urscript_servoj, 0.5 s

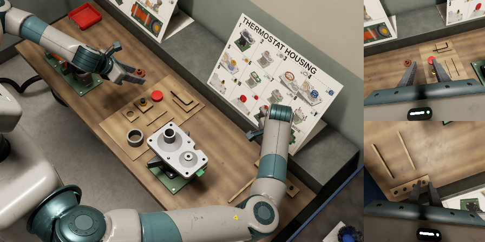R joints 66 33 -71 69 -110 88 -115, 722 -294 907, 0 0 -100, 54 84 0, 24. L joints 69 55 -90 129 -148 70 75, 606 230 990, 62 -10 -78, -16 -99 1, 54. Torso joints 818. Base. Camera 32 -588 2234, 38 38 -84, 71 -70 0
servoj([1.1572, 0.5809, -1.2364, 1.1991, -1.9268, 1.5321, -2.0066]) # right
rq_move(207) # right
servoj([1.2118, 0.9590, -1.5752, 2.2514, -2.5798, 1.2271, 1.3084]) # left
rq_move(148) # left
set_torso([0.818])
set_base([0.000, 0.000, 0.0000])

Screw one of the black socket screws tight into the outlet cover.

servoj([1.1421, 0.5722, -1.2412, 1.1652, -1.9337, 1.5049, -2.0285]) # right
set_base([0.000, 0.000, -0.0002])
